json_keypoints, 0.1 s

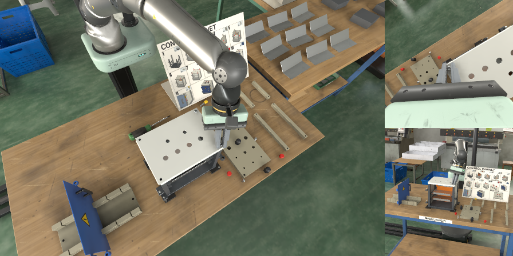R 790 116 238, 34 -16 -93, -43 -90 0, 9. Base. Camera 935 -81 750, -40 26 -88, 52 86 2
{"arm": {"points": [749.5, 135.4, 349.3, 796.1, 128.7, 238.0, 783.5, 102.6, 238.1]}, "base": [0.0, 0.0, 0.000]}

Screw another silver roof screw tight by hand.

{"arm": {"points": [754.7, 143.5, 349.3, 795.6, 122.6, 238.0, 783.0, 107.1, 238.0]}}
